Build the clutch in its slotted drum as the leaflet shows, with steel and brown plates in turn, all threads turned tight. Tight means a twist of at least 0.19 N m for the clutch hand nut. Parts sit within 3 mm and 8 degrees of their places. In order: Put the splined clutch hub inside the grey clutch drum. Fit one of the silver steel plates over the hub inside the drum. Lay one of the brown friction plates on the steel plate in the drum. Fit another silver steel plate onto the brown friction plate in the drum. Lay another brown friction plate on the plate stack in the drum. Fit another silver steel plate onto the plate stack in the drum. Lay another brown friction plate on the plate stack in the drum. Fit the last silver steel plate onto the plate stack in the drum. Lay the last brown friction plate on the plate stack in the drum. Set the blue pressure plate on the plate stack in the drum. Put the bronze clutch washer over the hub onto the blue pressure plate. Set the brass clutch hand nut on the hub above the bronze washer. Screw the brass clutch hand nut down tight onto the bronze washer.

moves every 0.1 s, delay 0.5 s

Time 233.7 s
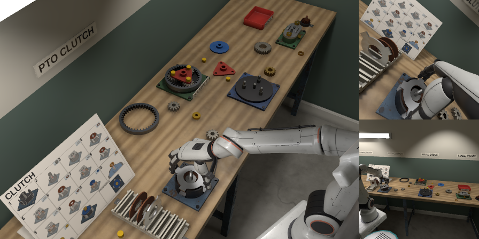C548 R512799457499600500416499554126t521491677i534638678m509639678r485560580l469560572e631696406

R501506501
R501504501
R501501500
hold
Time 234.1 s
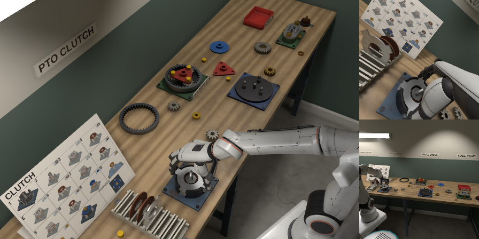C548 R512801457499600500416499554126t521491677i534638678m509639678r485560580l469560572e630696406

hold
hold
Rt500505501i500497500m500496500
Rt500499500i500499500m500499500
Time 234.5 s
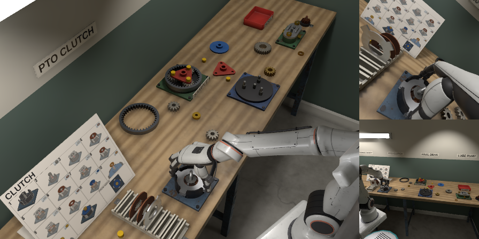C548 R512804457499600500416499554126t521491677i534638678m509639678r485560580l469560572e629696407

Ri500501500m500501500
R501496500t500499500i500502500m500502500
R501488500t500499500i500503500m500503500
R501478500t500498499i500503500m500503500
R501473501497496501500t500497499i500502501m500507500r500500504l501497503
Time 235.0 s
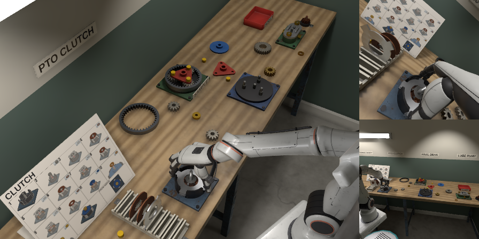C548 R512804457499600500416499554127t521491677i534638678m509639678r485560580l469560572e629696407

R501473501494492502500r500498505l500498504
R500473502493490503500t500499500i499502500r501496506l501497508
R497475500493487503500i500504499r500498508l500500505
R492480498493483503500i500504499l501499503
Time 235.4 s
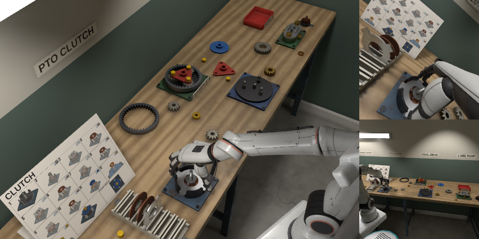C548 R512801457498600500416499554131t521489677i534641678m509641678r485560580l469560572e630696406

R489482497494481502500r500501505l500500502
R485482495494479502500r500500503l501500502
R476482488496473502500r500500503l501500502
R465483482498467501500l501500502
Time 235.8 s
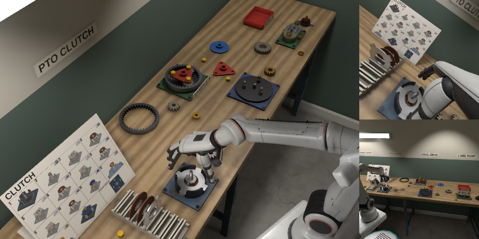C548 R512789457496600493410499544137t521486676i534644679m509647678r486557586l469556578e632696404

R460487476500464501500l500500502
R459493473501464502500l500499502
R459498469502464503500
R459503466504465504500
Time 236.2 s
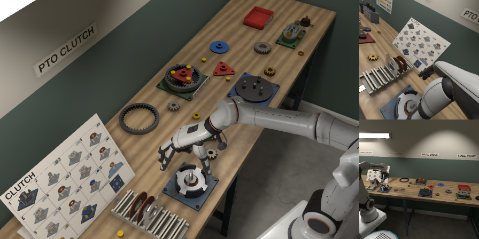C548 R506781454497599484401499514137t521486676i534647678m509647678r486557592l469557581e625695407

R461508464505468505500
R466510466504471506500
R473509472503477505500
R482506481502485504500
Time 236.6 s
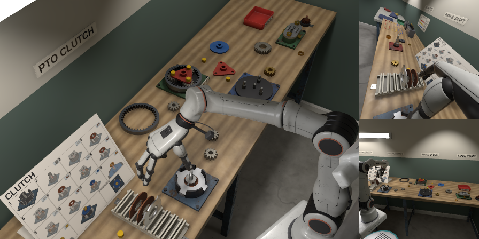C548 R488776444504599487408498461137t521486676i534647678m509647678r486557594l469556584e605697419

R491503490501492502500
R497501497500497501500
hold
R501499500
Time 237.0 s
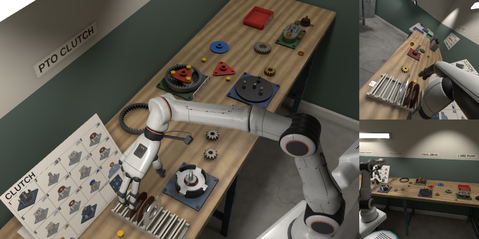C548 R472779430502600497437498423137t521486676i534647678m509647678r486557594l469555584e585704424

hold
hold
hold
Ri499500500m500498500
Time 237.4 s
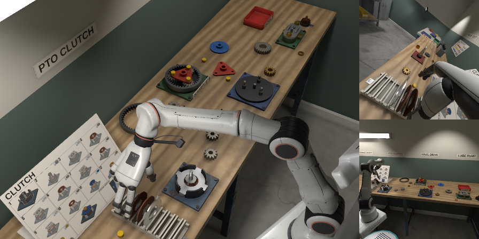C548 R467780427500600499446499416137t521486676i534647678m509647678r486557594l469555584e578707425

Rt500499500i496501500m498473497
Ri492501499m498438478
Rt500498500i490501499m499423445
Ri492502499m501445440
Rm502477456
Rm501495483
Rm501498491
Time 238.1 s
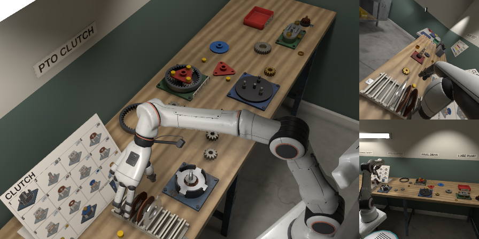C548 R467780427500600498445498416137t521486676i533647678m509641678r486557594l469555584e578707425

Ri499499500m500500494
R500504501500500499500t500505501i499493501m500500495
R498511502500500496500t500511502i500495501
R495519504500499493500t500508501
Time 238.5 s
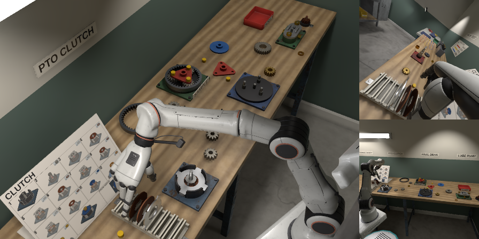C548 R467780427500600498445498416099t521484675i522646677m508563616r486557594l469555584e578707425

R493525505500499491500t500506500i500503498
R495527504500500493500t500503500i500504498
R498525502500500496500t500503500i500504498
R500520501i500505498
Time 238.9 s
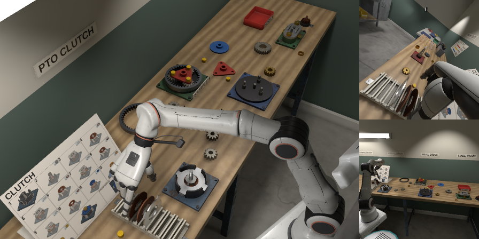C548 R467781427500600498445499416095t521485676i521641678m509562606r486557594l469555584e577707425

R501515500501500500500i500506498
R501508500t500501500i500506497
R501503500t500503500i500507498m500500499r500500499l501500500
Rt500507501i500501500m500500496r500500497l501501498
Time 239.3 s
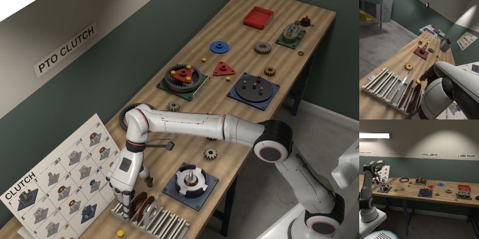C548 R465791429512599498446505416081t522495677i522633680m509562606r486557594l469555584e568714428

Rt500512501i500492501m500499495r500500496l501501496
Rt500498499i500499499m500500501r500500501l500500501
Rt500494499
Rt500493499i500507498
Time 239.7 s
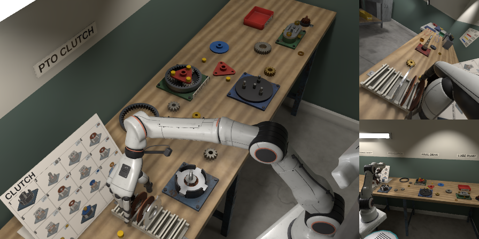C548 R464798429513599499446506416080t522497677i522634680m509562606r486557594l469555584e565716428

Rt500496500i500500499
Ri500498500
Rt500501500i500499500
Rt500505500i500495500
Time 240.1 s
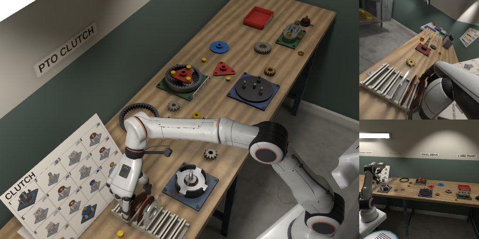C548 R464799429513599499446506416069t522506678i522631680m509561602r486557591l470556582e566716428

Ri500494500
Rt500505500
Rt500505500i500494500
Ri500494500
Rt500504500i500494500
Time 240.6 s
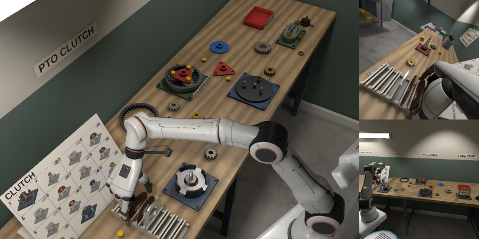C548 R464799429513599499446506416080t521498677i522635678m509562605r486557594l470556585e566716428

Rt500502500i500497500
Rt500505501i500495501m500500496r500500497l501500497
Rr500500496
Rt500506500i500493500m500500495r500500496l501501496
R501494500i500493500m500500495r500500496l501501496
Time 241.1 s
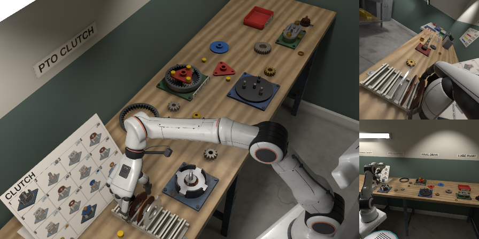C548 R464799429513599499446506416068t522505677i522627678m509562605r486557594l470556585e566716428

R501487500r500500496
R502476500m500500496r500500496l500501497
R503468501m500501496r500501497l500501497
R509467511
R517473525r499502498
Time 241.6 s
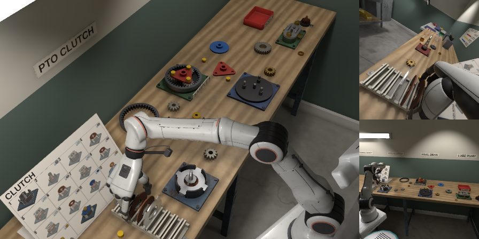C548 R464798429513599499446506416067t522506677i522627678m509562600r486557590l470556581e566716428

R524482537
R526488540
R530491538499500499500
R535492534499500500500
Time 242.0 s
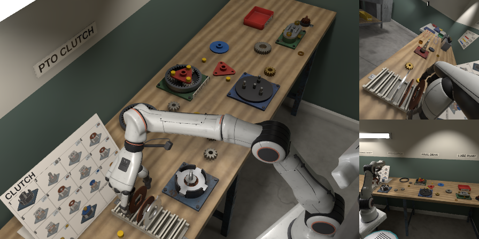C548 R465788430513599499446506416068t522506676i521626678m509563595r486557585l470558577e567715428

R541493529499500501500
R545494522499500501500
R547496516498500502500
R545497512498500502500
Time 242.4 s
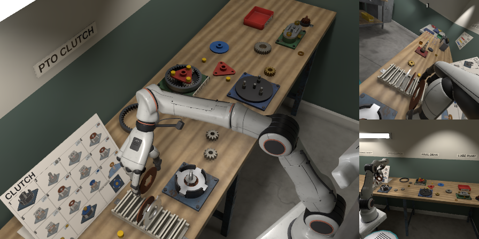C548 R475781445512599499446505416068t522505676i521626678m509563594r486559584l470558576e573712432

R539497510498500501500
R531498508499499500500
R523499503
R515499498500500499500
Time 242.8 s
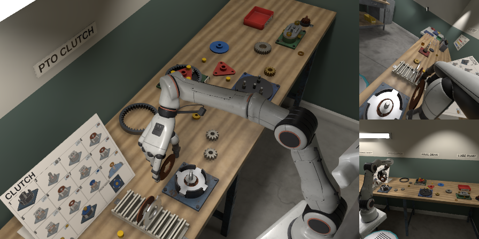C548 R492779456509600496446502416068t522505676i521626678m509563594r486559584l470558576e584706433

R511500495
R510500494
R510500494
R509500495
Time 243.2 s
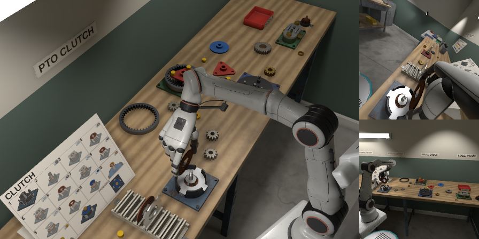C548 R508778459505600494446498416068t522505676i521626678m509563594r486559584l470558576e595701430

R509502496
R509503496
R508503495
R508503495
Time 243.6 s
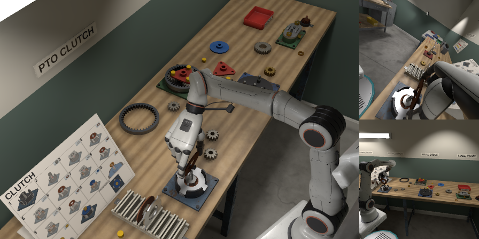C548 R512778457506600494446498416068t522505676i521626678m509563594r486559584l470558576e599699427

R508505496
R507506497
R506506497
R505506497
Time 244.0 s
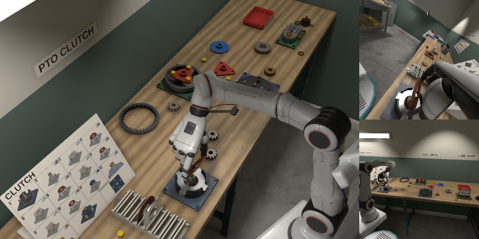C548 R515780455506600494446499416068t522505676i521626678m509563594r486559584l470558576e602698425

R505507497
R504508498
R504508498
R503509499
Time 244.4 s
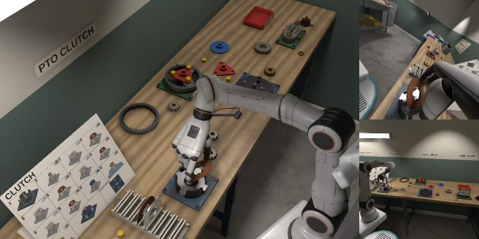C548 R518783454506600494446499416068t522505676i521626678m509563594r486559584l470558576e604698424

R502505500500500501500
R501501500501500503500
R501496500503500505500
R500494501505500507500
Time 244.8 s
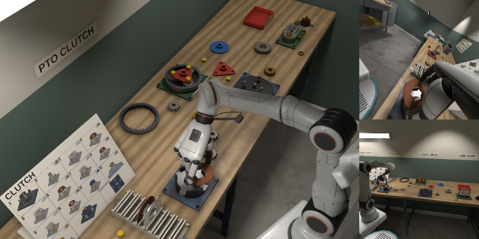C548 R520786452506600494446499416068t522505676i521626678m509563594r486559584l470558576e605697423

R495493504504500506500
R488496508
R485501511
R486508510
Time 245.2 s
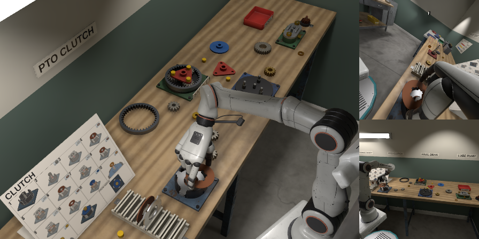C548 R520788452504600495446498416068t522505676i521626678m509563594r486559584l470558576e605697423

R491515507
R497521502t499506500
R501522500
R502517499
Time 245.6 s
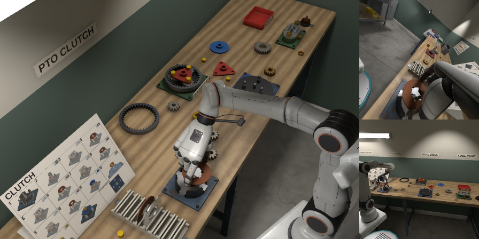C548 R516786455498600500446499416068t522505676i521626678m509563594r486559584l470558576e607697421

R501510500
R501504500
hold
hold
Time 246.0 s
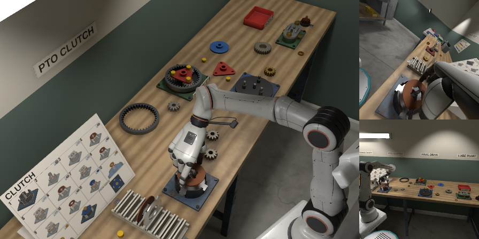C548 R512794458498600500446499416068t521505676i521626678m509563594r486559584l470558576e602698426

hold
hold
R501500499499501500500
R501501499
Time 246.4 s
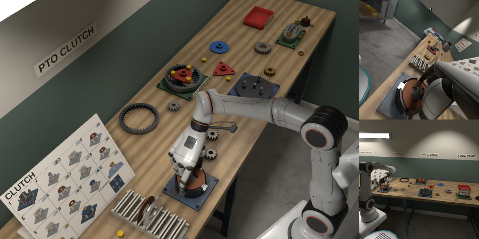C548 R512798458498600500446499416068t521505676i521626678m509563594r486559584l470558576e600699427

R501502499499501499500
R501501499498502499500
R500501499
hold
R500500500
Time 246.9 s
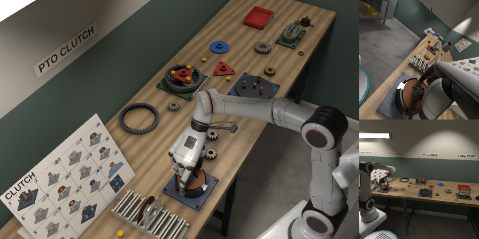C548 R512798457498600499446498416068t521505676i521626678m509563594r486559584l470558576e601699427

R501500500
R501501500
R502501500
hold
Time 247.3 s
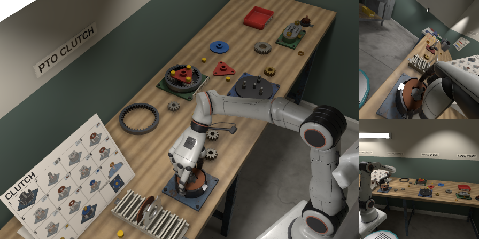C548 R512800457499600497444497417068t521505676i521626678m509563594r486559584l470558576e600699427

Rt501506501
R501500500500500500500
hold
R501501500t501505500i500496500
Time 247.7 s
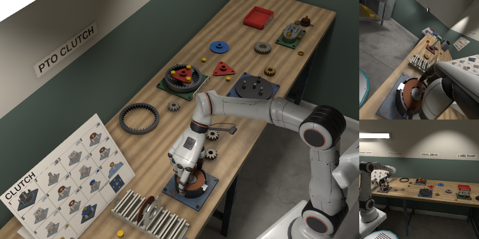C548 R512800457499600497444497417068t521505676i521626678m509563594r486559584l470558576e599699428

Rt500502500i500499500
Rt499500500i500501500
Rt499499500i500501500
Rt499498500i500502500
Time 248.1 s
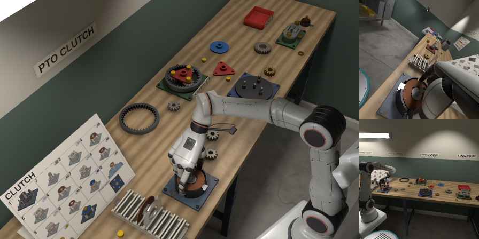C548 R512800457499600498444498417068t520506677i521626678m509563594r486559584l470558576e600699427

Rt500497500i500503500
Rt500494500i500506500m500500502r500500501l500499501
Rt500494500i500504500m500499506r500500503l500499502
Rt501494500m500499508r500501505l500500504
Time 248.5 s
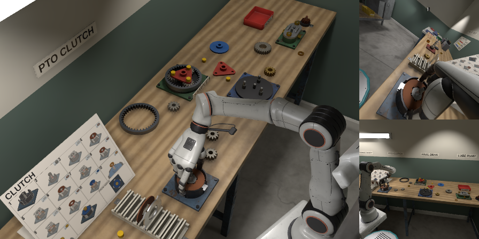C548 R512801457499600498444498417069t521505677i521627678m509563594r486559584l470558576e599699427

Rm500499508r500501505l500500504
Rm500500503r500500503l500500504
Rt501500500m500501504r500500503
Rt501501500m500500504r500499502l501500502
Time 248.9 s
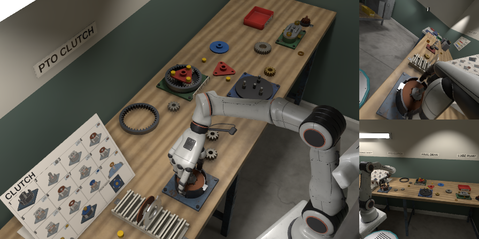C548 R512801457499600498444498417075t520501677i521632678m509563595r486559585l469557577e599699427

Rt501502500m500500505r500499502
Rr500499502l501499501
Rt501503500r500499502l501499501
hold
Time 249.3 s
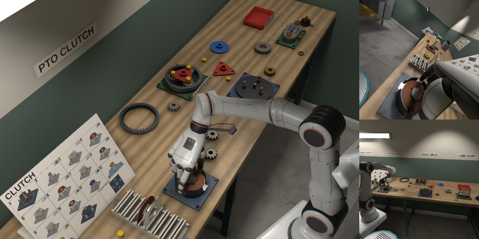C548 R512801457499600498444498417079t521497677i521632678m509562602r486559590l469557582e599699428

R501497500t501500500i500503500l501499501
R501489500t500499500
R501480500500502500500m500500499l500500501
R500475501498511498500m500500498
R499477503496522497500t499500500
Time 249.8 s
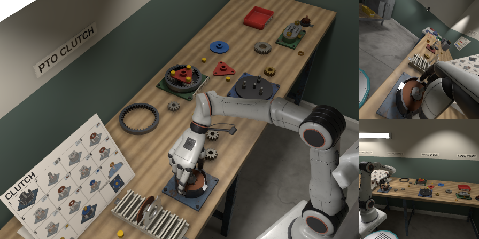C548 R512801457499600498444498417078t522498676i521632678m509562607r486558593l470556584e599699428

R498479504494529496500
R498481503494533496500
R497483502495534496500
R497484500495534497500
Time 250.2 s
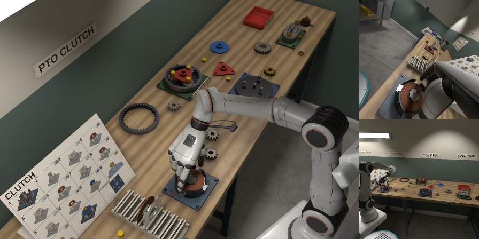C548 R512795457499600497441498419080t522498676i521635678m509562607r486557594l470555585e601699426

R496485498497533498500
R495487495498533499500
R494489492500531500500
R494491491501527500500
